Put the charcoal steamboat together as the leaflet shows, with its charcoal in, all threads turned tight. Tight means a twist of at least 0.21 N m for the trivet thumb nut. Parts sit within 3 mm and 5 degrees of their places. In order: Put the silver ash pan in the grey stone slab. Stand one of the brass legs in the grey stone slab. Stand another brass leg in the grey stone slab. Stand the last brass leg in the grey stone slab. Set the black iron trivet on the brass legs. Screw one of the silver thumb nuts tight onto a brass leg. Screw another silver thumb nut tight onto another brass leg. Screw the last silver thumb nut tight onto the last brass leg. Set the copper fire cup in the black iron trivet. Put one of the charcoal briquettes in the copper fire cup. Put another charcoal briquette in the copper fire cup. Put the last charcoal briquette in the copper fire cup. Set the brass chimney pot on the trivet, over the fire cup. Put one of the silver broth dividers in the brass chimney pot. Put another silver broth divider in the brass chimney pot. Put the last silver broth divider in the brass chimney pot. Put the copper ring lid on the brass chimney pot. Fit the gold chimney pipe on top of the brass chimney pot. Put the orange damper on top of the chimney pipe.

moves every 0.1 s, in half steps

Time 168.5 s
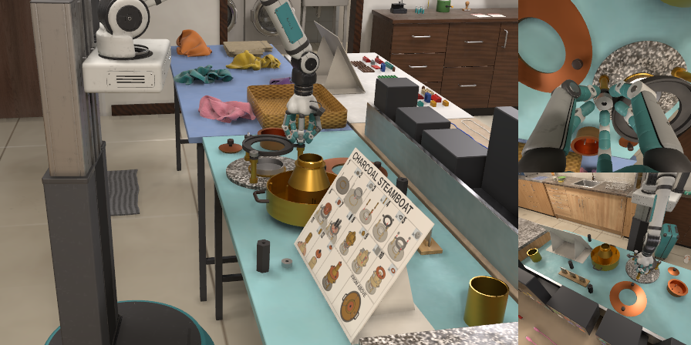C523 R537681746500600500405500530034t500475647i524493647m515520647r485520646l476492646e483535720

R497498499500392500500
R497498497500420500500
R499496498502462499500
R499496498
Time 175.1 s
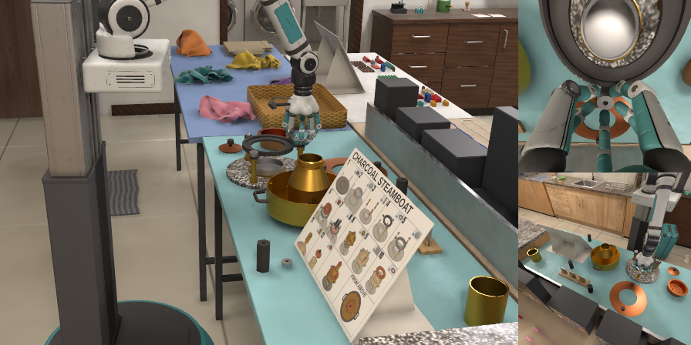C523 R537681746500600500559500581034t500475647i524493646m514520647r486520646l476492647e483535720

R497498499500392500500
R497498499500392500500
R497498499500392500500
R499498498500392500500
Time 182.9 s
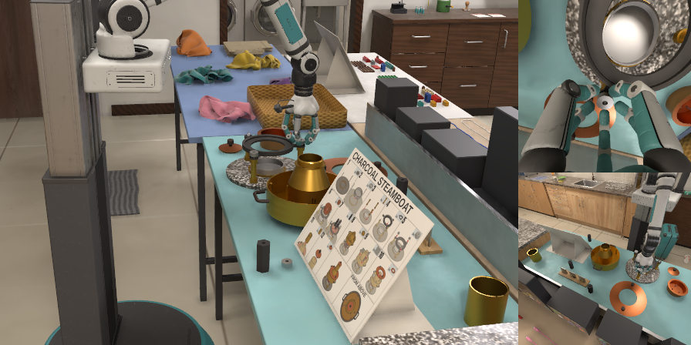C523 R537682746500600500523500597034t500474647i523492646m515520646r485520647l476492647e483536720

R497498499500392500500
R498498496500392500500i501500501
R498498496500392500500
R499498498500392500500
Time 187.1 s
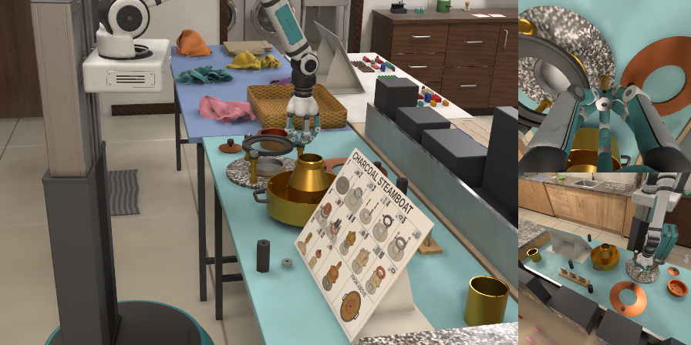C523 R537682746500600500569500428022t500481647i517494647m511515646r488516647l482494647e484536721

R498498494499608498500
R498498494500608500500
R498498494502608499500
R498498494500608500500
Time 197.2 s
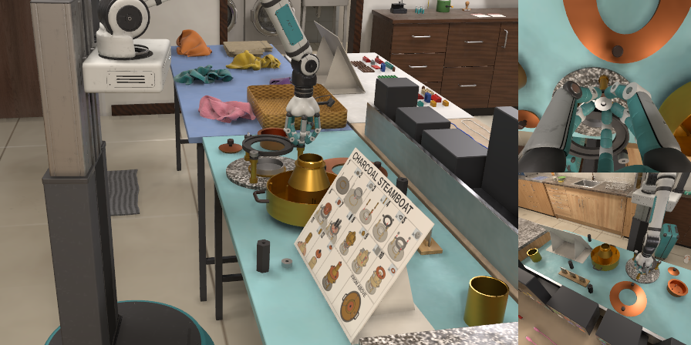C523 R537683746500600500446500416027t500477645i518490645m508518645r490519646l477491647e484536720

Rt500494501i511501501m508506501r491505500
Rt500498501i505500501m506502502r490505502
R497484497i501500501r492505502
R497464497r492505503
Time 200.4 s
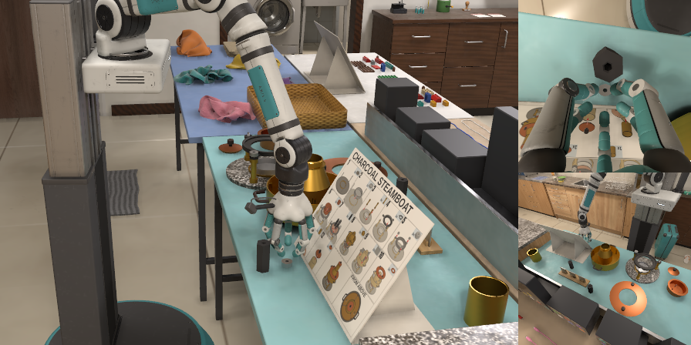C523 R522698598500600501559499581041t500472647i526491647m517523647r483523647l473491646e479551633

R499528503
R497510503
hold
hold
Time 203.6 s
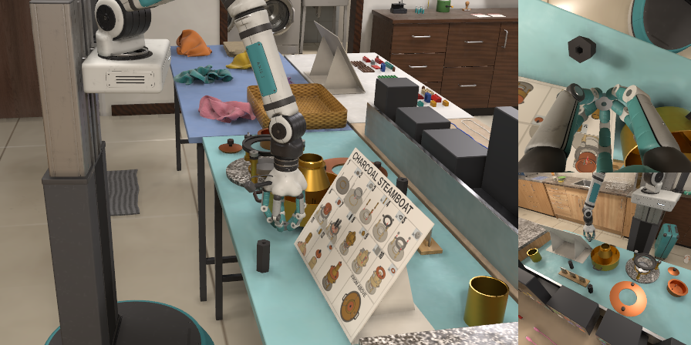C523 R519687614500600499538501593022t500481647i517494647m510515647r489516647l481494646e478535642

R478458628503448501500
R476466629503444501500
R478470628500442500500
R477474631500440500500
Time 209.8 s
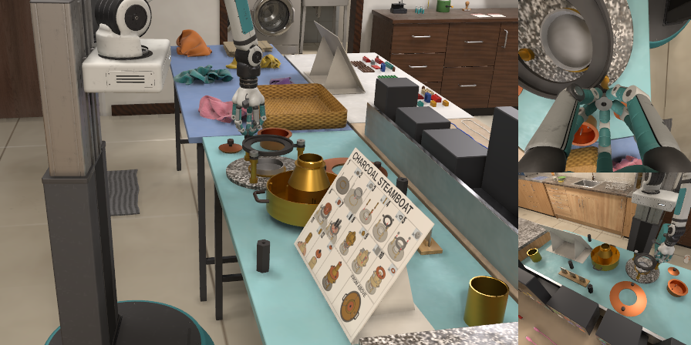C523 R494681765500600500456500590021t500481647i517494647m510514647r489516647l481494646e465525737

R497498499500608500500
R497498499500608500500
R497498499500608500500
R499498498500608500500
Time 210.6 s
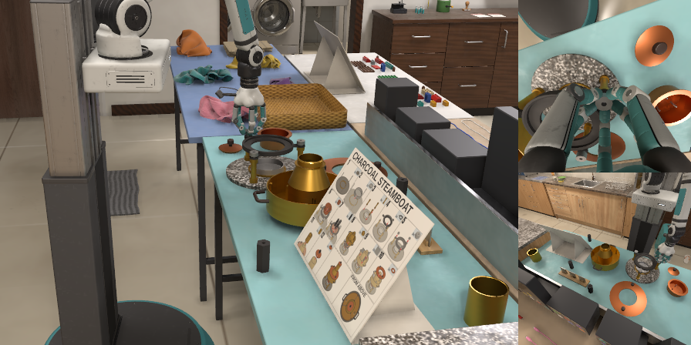C523 R494681765499600500590501543022t500481647i517494647m511514647r489516647l481494646e465525737

R501498497500608500500
R501498497500608500500
R501500497500608500500
R500500496499608498500
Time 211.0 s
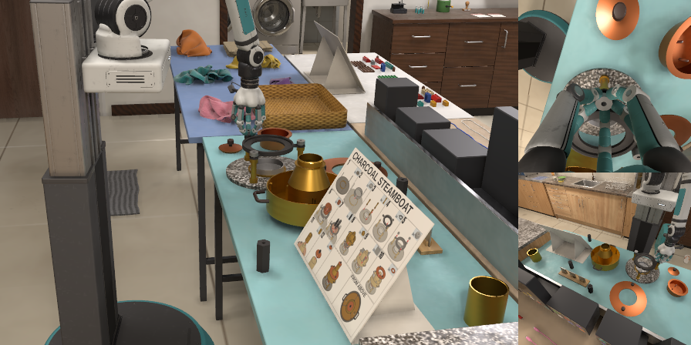C523 R495682765499600500594501465021t500481647i517494647m511514647r489516647l481494646e465525737

R500498496499608498500
R498498496502608499500
R500500496502608499500
R500500496500606500500
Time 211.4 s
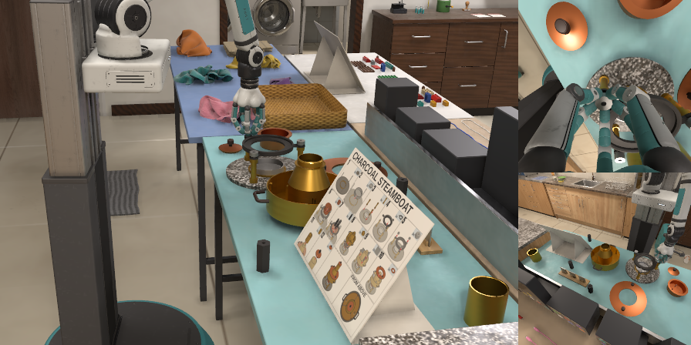C523 R495681765500600501550501413021t500480647i517494647m511514647r489515647l481494646e465525736

R498498496500606500500
R498500496500604500500
R498500496500602500500
R498498496500588500500
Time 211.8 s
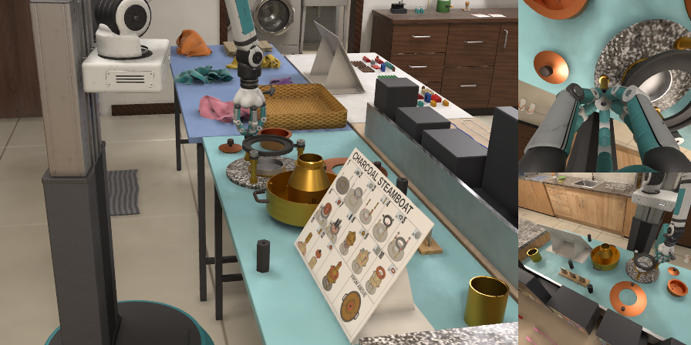C523 R495682765500600501466501406021t500480647i517494647m510514647r489515647l481494646e465525736

R498498496500550500500
hold
Rt499511495i490507494m494491495r506487493
hold
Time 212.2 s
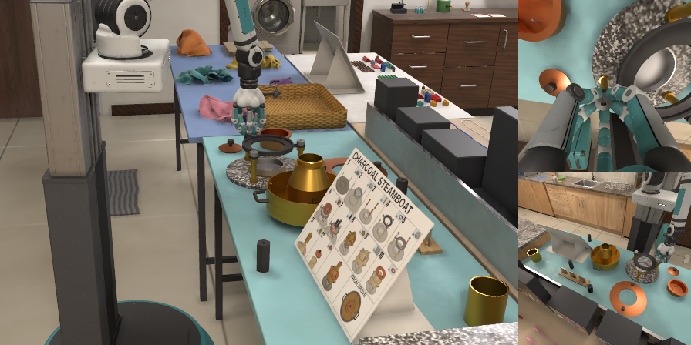C523 R494682765500600500446500416021t500480647i517494647m510514647r489515647l481493646e465525736

Rt499506497i494504497m497495497r504492496l508502496
Rt500501499i499500499m500499499r501499499l502501499
R498496496t500499500i500499500m501500500r500501500l499500500
Ri501499500m501500500
R499496498500484500500t500499500i501500500m501500500r500501500
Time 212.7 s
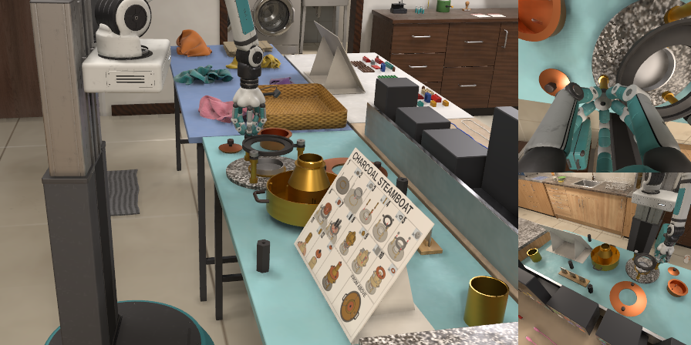C523 R495681764500600500447500415025t500478648i518493647m511515647r488517648l479493647e465525736

R499494498500444500500i502500500m501501500l500500499
R497494499500412500500t500496499i504499500m503504500r498503499l497499499
R497496499500398500500t500495499i506498500m504506499r497504499l495499499
R497498499500396500500t500497499m503504499r498503499l495499499
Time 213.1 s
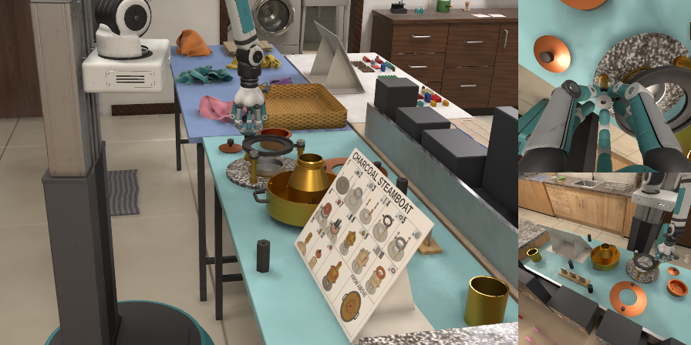C523 R494681764500600500498500400030t500475647i521493647m513518647r486518647l477492646e465525736

R498498501500394500500i503500500r499502500l498500500
R497498499500394500500t500501500m501501500l501501501
R497498499500392500500
R497498497502392499500
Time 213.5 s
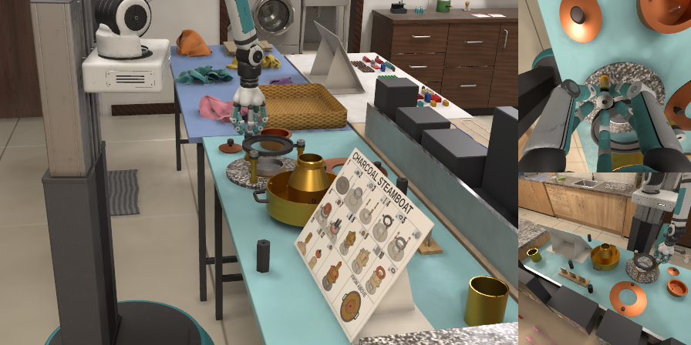C523 R494681765500600500569500428034t500474647i524492647m515520646r485520647l475492647e465525736

R497498499502392499500
R499498498500392500500
R499498498500392500500
R499498498500392500500
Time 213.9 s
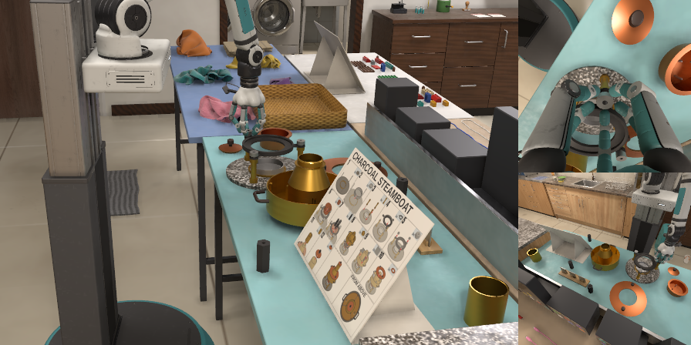C523 R494681765500600500600500508034t500475647i524492647m515520646r485520647l476492647e465525736

R498498496500392500500
R497498499500392500500
R497498499500392500500
R499498498500392500500
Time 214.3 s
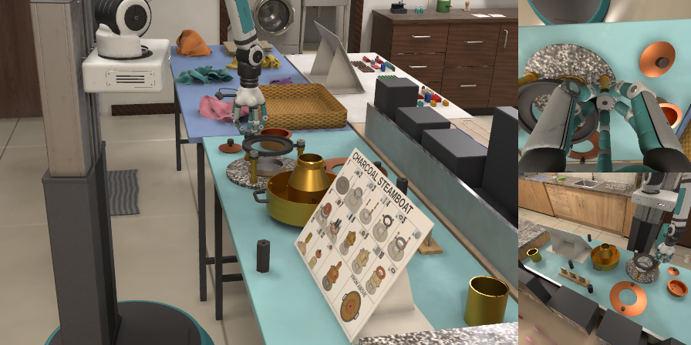C523 R494681765500600500564501577034t500475647i524492647m515520646r485520647l476492647e465525736

R499498498500392500500
R499498498500392500500
R497498499500392500500
R497498497500392500500
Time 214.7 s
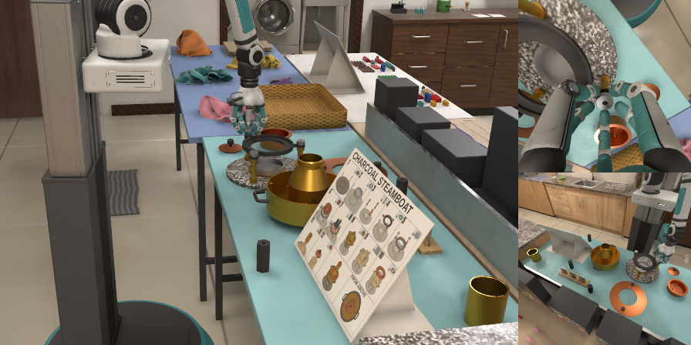C523 R494681765500600499490501599034t500475647i524492647m515520646r485520647l476492647e465525737

R497498497500392500500
R499498498500392500500
R499498498500392500500
R499498498500392500500
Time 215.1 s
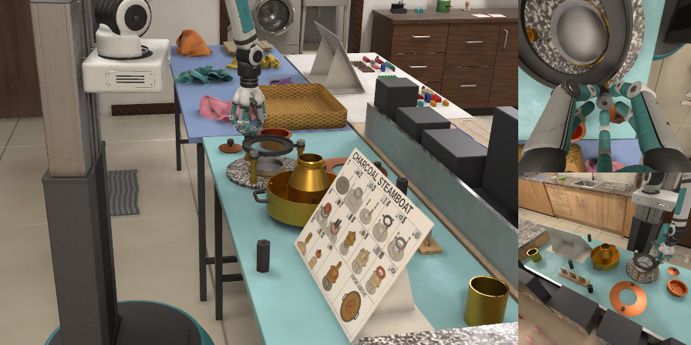C523 R494681765500600499422501562034t500475647i524492647m515520646r485520647l476492647e465525737

R497498499500392500500
R497498499502392499500
R498498496502392499500
R498498496500392500500
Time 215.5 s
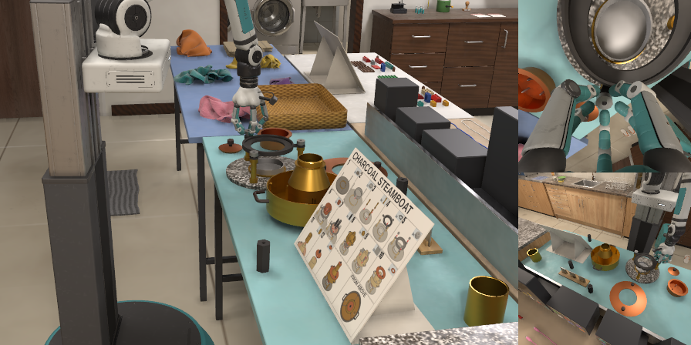C523 R494681765501600500401500488034t500475647i524492647m515520646r485520647l476492647e464525736

R499498498500394500500
R497498499500424500500
R497498497500466500500
hold
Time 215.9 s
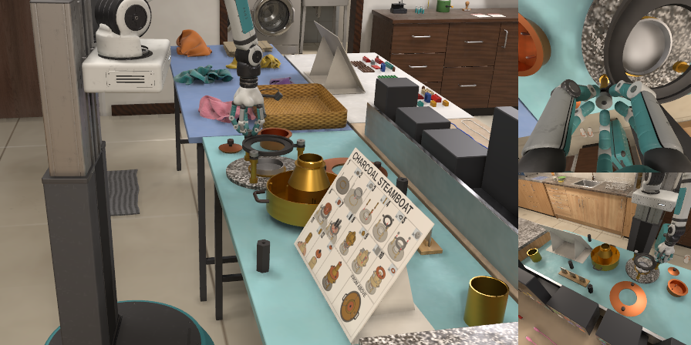C523 R494681765500600500416500446034t500475647i524492647m515520646r485520647l476492647e464525737

R499498498
Rt500501500i498500500r500499500l501500500
Rt500504500i495501500m498497501r502497500l505501500
R499500498t500505500i494502500r503496500
Rt500505500i494502500m497496500r503496500l506502500
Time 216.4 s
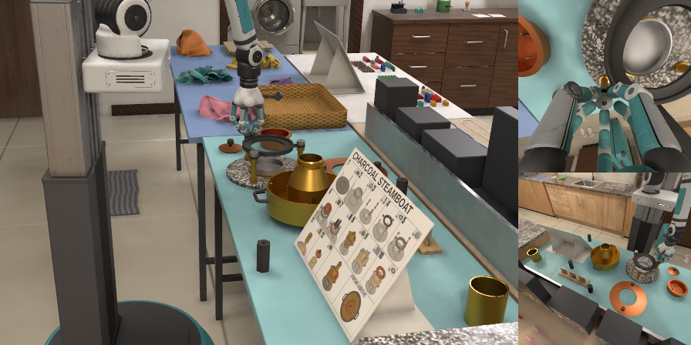C523 R494681765500600500415500447030t500478647i520493647m514519647r487518647l479493647e465525737

Rt500505500i494502500m496495500r503496500l506502500
R497500499500532500500t500505500i496501499m496495499r503496500l501500499
R497500497500574500500t500500499i499500499m498497500r500499500
R497500497500600500500t500503498i493503496m496496497r503495497l507502496
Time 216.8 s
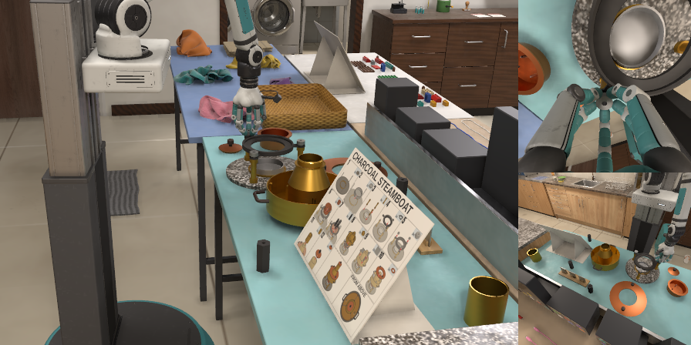C523 R494681765500600500402500478024t500480647i518494648m512516648r488516648l480493647e465525737

R497500499500608500500t500507496i488504494m494493494r506491494l512504494
R499500498500608500500t500510495i486505492m492490492r508489492l515506493
R499498498499608498500m492491493r507489493
R497498499499608498500l513505494
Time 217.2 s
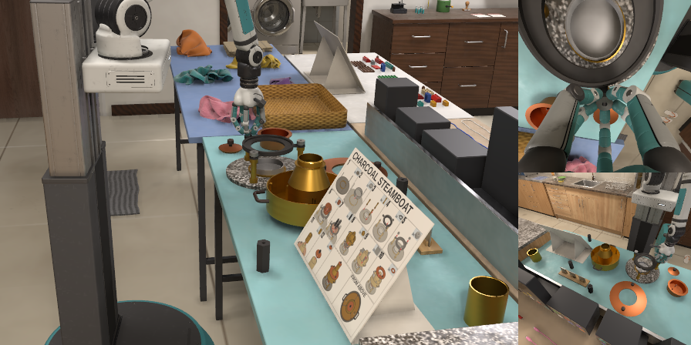C523 R494681765500600499416501554022t500482646i517495647m512515646r489516646l482494647e465525737

R497498499500608500500m491491494l513504494
R499498498502610499500
R499498498500608500500
R499498498500608500500
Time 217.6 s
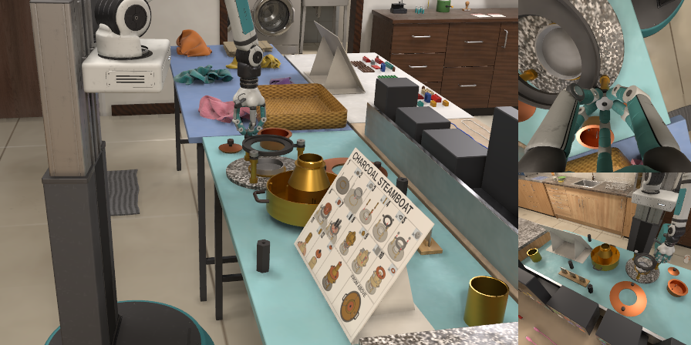C523 R494682765500600499480501598022t500482646i517495647m512515646r489516646l482494647e465525737

R499498498500608500500
R499498498500608500500
R499498498500608500500
R499498498500608500500
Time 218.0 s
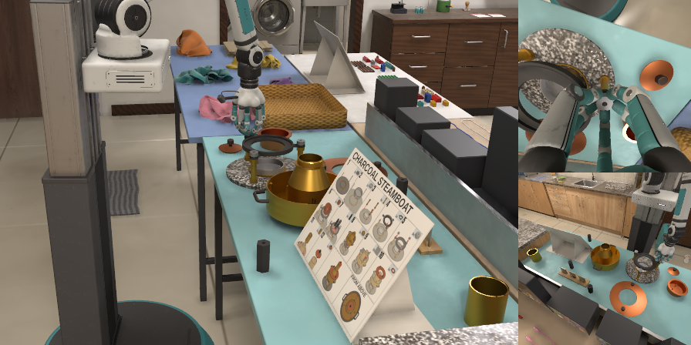C523 R494682765499600499556501583022t500482646i517495647m512515646r489516646l482494647e465525737

R499498498500608500500
R499498498500610500500
R499498498501610497500
R498498496501608497500
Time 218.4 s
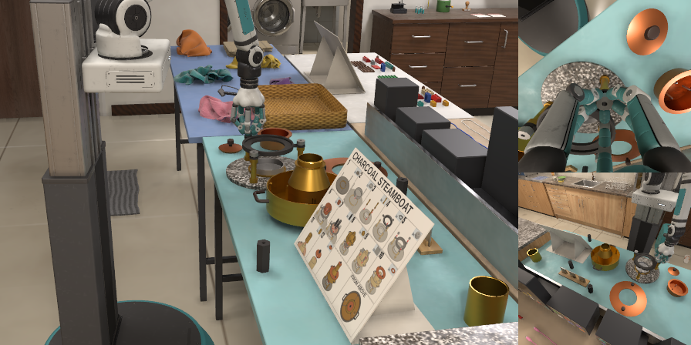C523 R494682765500600500598500518022t500482646i517495647m512515646r489516646l482494647e465525737

R498498496500608500500
R498498496500608500500
R498498496500608500500m490491493l512505493
R498498496500608500500
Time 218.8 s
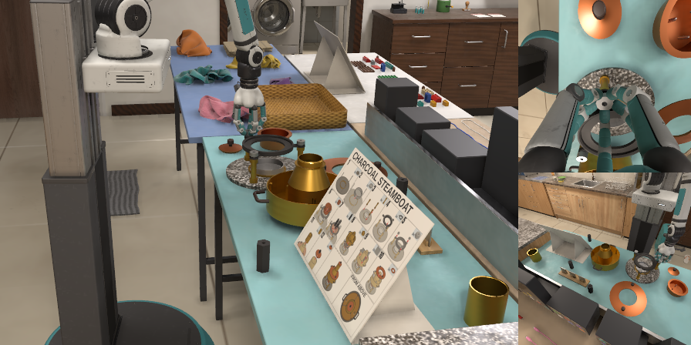C523 R494682765500600500582500442022t500482646i517495647m512515646r489516646l482494647e465525737

R498498496500606500500
R498498496500604500500
R498498496500604500500
R498498496500604500500
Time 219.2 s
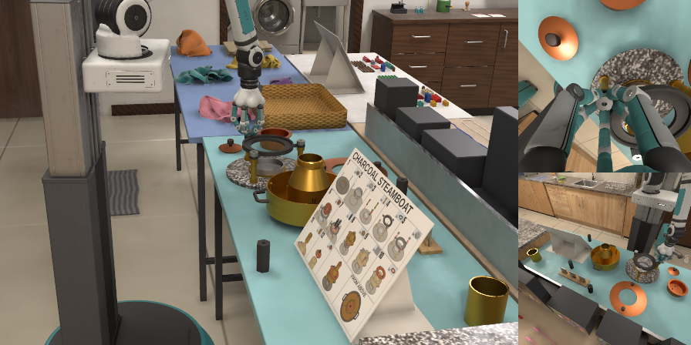C523 R494682765500600500519500402022t500482646i517495647m511515646r489515646l482493647e465525737

R498498496499604498500
R497498497499602498500
R497498497500596500500
R497498497500562500500
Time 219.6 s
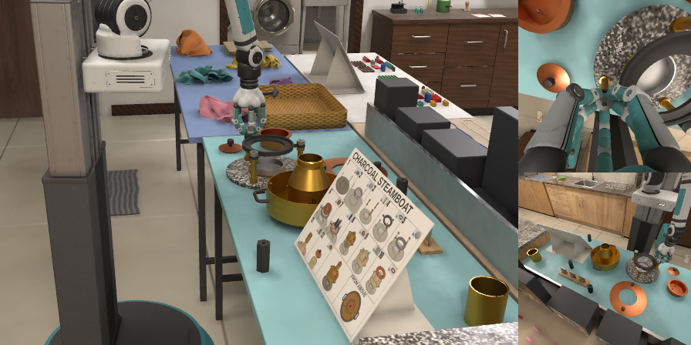C523 R494682765500600500450500413022t500482646i517495647m511515646r489515646l482493647e465525737

Ri487503493m490492494r507489493l512506494
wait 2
R497496497t500504498i493501497m495496497r504494497l506503497
R497496497500500500500t500500499i500501500m500499500r501500500l501500500
R497494497t500499500i501500500m501500500r500501500l499500500
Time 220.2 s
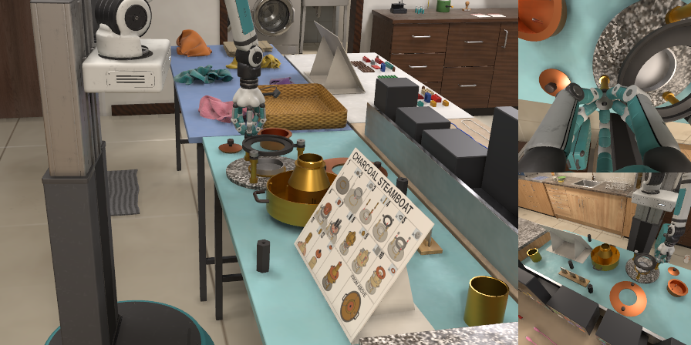C523 R494682765500600500447500415024t500480646i518494647m512516647r488516647l481493647e465525737

R497494497500492500500m500501500r499501500
R499496498500458500500t500500499i500500499m500501499l499500499
R499498498500420500500t500499499i500500499m500501499r499501499l499500499
R499498498500400500500t500496499i503498499m502503499r498503499l496499499
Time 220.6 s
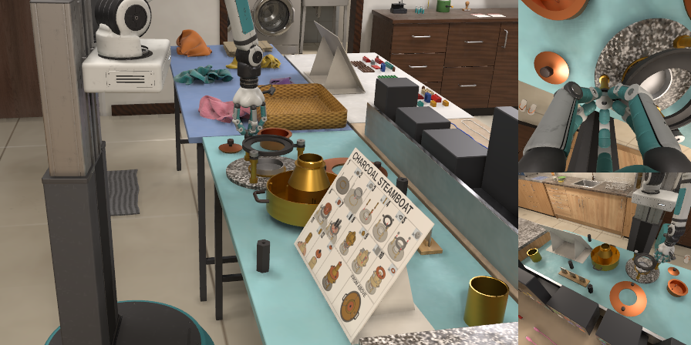C523 R494681765500600500483500401026t500479646i520494647m513517646r487517646l480493647e465525737

R497498499500396500500t500495500i503498499m502503500r498503500
R497498499500396500500l497499500
R499498498500398500500t500499501i503499501
R498498496500396500500i502500500
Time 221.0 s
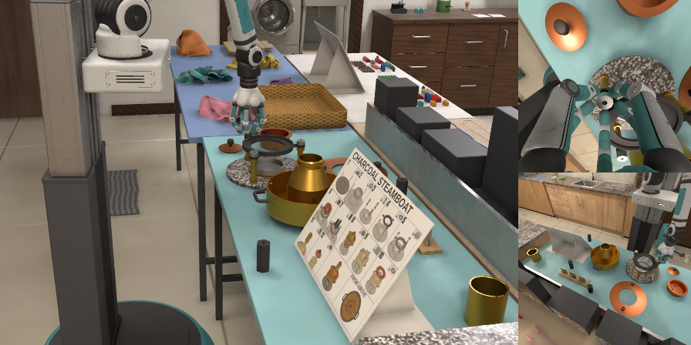C523 R494681765500600500556500417033t500475646i523492647m514519646r486520647l476492646e465525737

R498498496501394502500l500501500
R499498498501392502500m500501501
R499498498500392500500
R497498499502392499500
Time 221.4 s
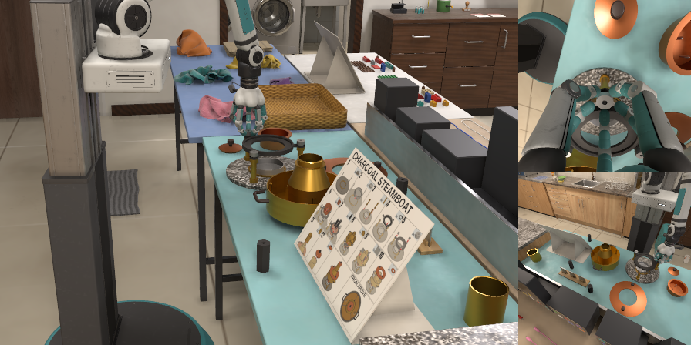C523 R494681765500600500598500481033t500475647i524493646m515520647r486520647l476492646e465525737

R497498499500392500500
R499498498500392500500
R499498498500392500500
R499498498500392500500
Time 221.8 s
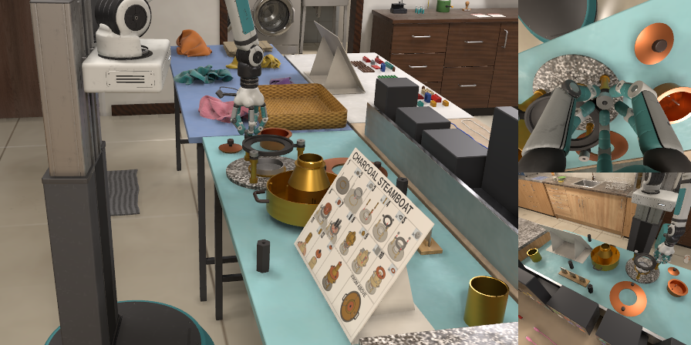C523 R494681765500600500588500548033t500475647i524493646m515520647r486520647l476492646e465525737

R497498499500392500500
R497498499500392500500
R498498496500392500500
R498498496500392500500
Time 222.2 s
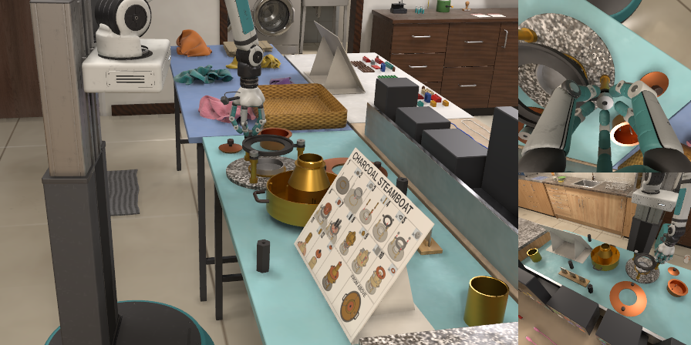C523 R494681765500600499517501599033t500475647i524493646m515520647r486520647l476492646e465525737

R499498498500392500500
R497496499500392500500
R497498499500392500500
R499498498500392500500
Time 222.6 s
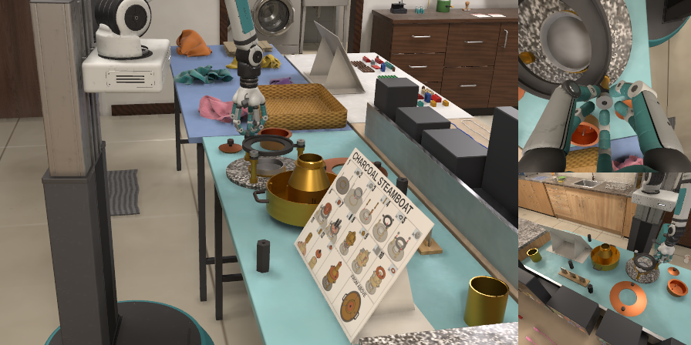C523 R494681765500600499442501581033t500476646i524493646m515520647r486520647l476492646e465525737

R499498498500392500500
R499498498500392500500
R497498497500392500500
R497498497500392500500
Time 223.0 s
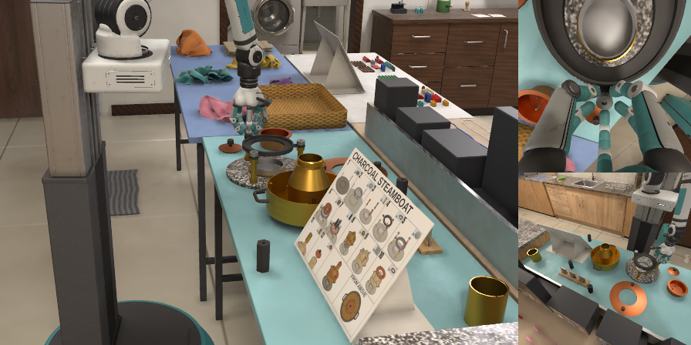C523 R494681765500600499401500515033t500475646i524493646m515520647r486520647l476492646e465525737

R497498499500392500500
R499498498500392500500
R499498498500408500500
R498498496500450500500
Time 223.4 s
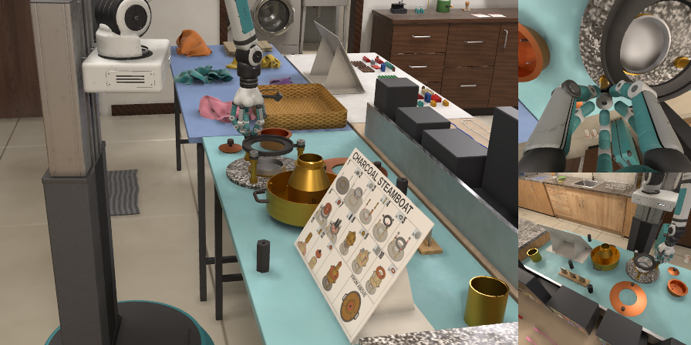C523 R494681765501600499412500452033t500475646i524493646m514520647r486520647l476492646e464525737

hold
hold
R497500499t500501500m499499500r501499500
Rt500504500i496501500m497496500r503496500l504501500
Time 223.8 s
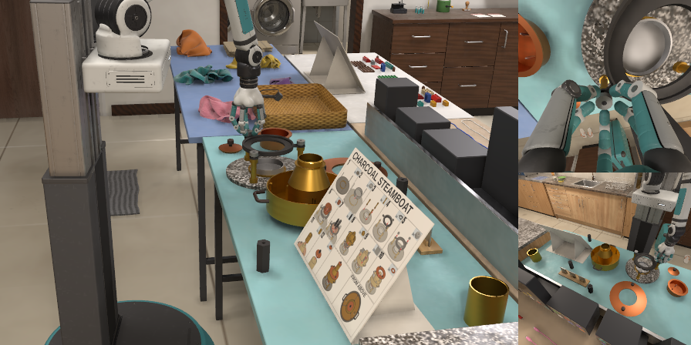C523 R494681765501600499415500447032t500476646i524493646m514520647r486519647l476492646e465525737

R497500499t500505500m497495500
R499500498502506499500t500505500m497495500r503496500l504501500
R499500498502542499500t500505500i496501500m497495500r503496500l504501500
R499498498500584500500t500499500i496501500m499499499r500500499l504501500
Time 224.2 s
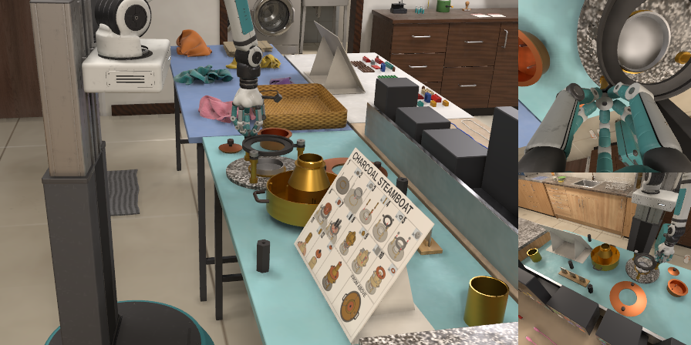C523 R494682765501600500410501457024t500480647i520494646m512516648r488517647l480494647e465525737

R497498499500604500500i496501500r500500499l500499500
R497498499500608500500t500504499i498501499m496496498r503496498l503501499
R499498498500608500500t500508497i493502496m493492495r506492496l508502496
R499498498500608500500t500511496i489504494m490488493r508488494l512504494
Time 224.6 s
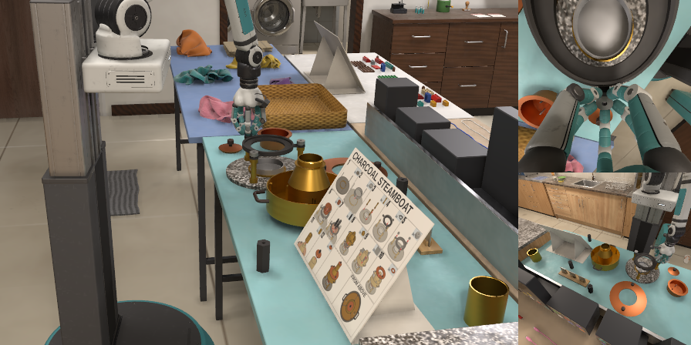C523 R494682765500600499409500542023t500481647i518494646m512515647r489516647l481494647e465525737

R499498498500608500500t500511494i489504493m489487491r508488493l512504493
R498498496500608500500t500510495m490487492l511504494
R498498496500608500500i490503494
R497498497500610500500
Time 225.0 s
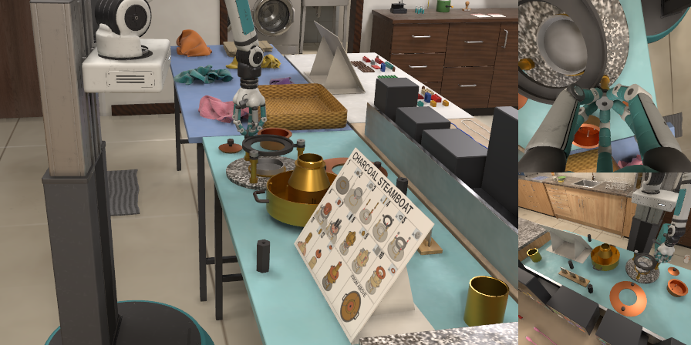C523 R494682765499600499466500594022t500481647i518494646m512515647r490515646l482494646e465526737

R497498499500610500500
R498498496499608498500
R498498496499608498500
R497498497500608500500
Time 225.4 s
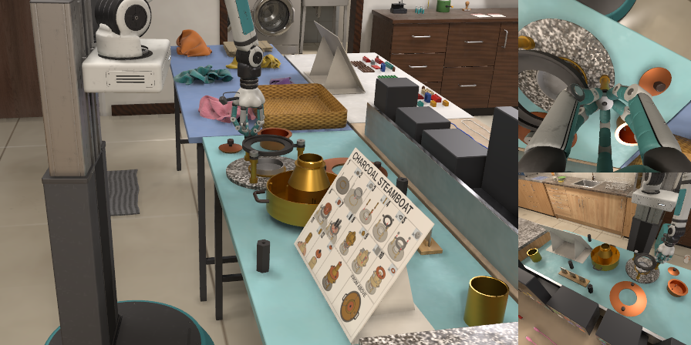C523 R494682765500600499544501590022t500481647i518494646m512515647r490515646l482494646e465526737

R498498496500608500500
R498498496500608500500
R497498499500608500500
R497498499500608500500
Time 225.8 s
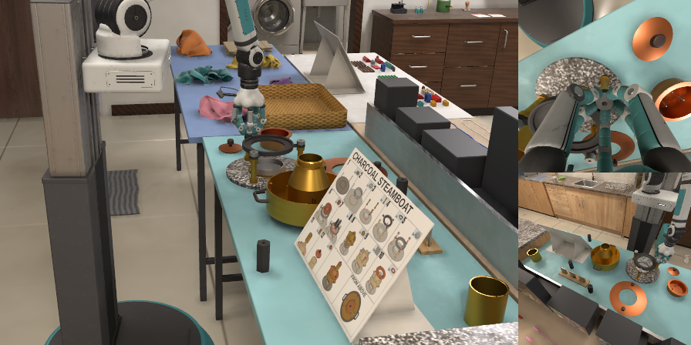C523 R494682765499600500595501532022t500481647i518494646m512515647r490515646l482494646e465526737

R497498499500608500500t500510495i491503495l509504495
R497498497500608500500
R497498497500608500500
R497498499500608500500
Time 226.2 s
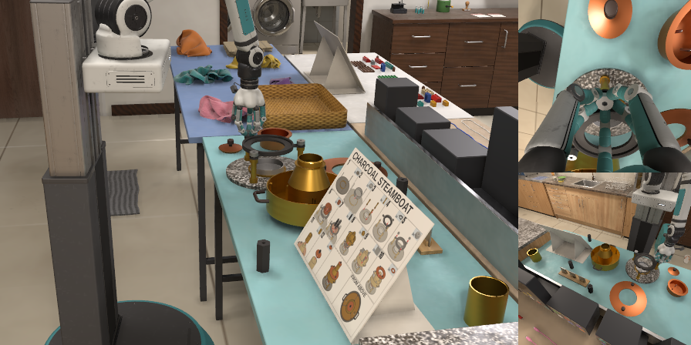C523 R494682765499600500589501455022t500481647i518494646m512515647r490515646l482494646e465526737

R497498499500608500500
R497498499499608498500
R499498498499606498500
R499498498502604499500
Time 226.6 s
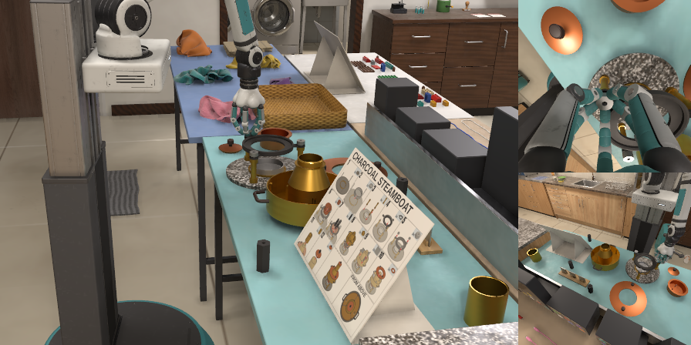C523 R494682765500600500531500405022t500481647i518494646m512515647r490515646l482494646e465526737

R499498498502602499500
R499498498500602500500i492503496m489487491r507488493
R497498499500604500500
R497498499500588500500
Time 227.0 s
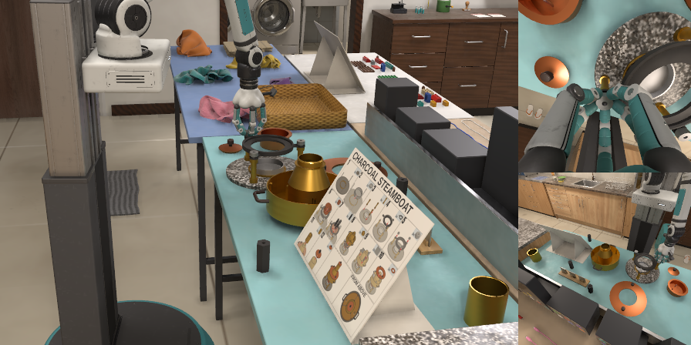C523 R494682765500600500466500406022t500481647i518494646m512515647r490515646l482494646e465526737

R499498498500548500500
R499498498500516500500
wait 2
R497496499t500507497i495502498m494492495r505493496l505503497
Rt500501500i499500500m499498500r501499500l501500500
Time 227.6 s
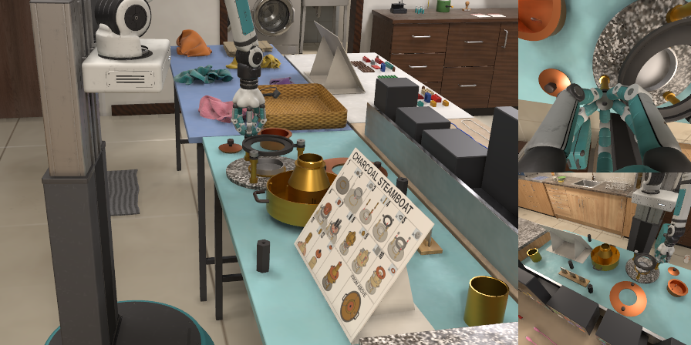C523 R494682765500600500447500415022t500481647i518494646m512515647r490515646l482494646e465526737

R499494498t500499500i501500500m500501500r500501500l499500500
R499494498500492500500r499500500
R498496496500458500500t500499499i501500499m500500499r499500499l499500499
R497496497502420499500m501500499r499500499
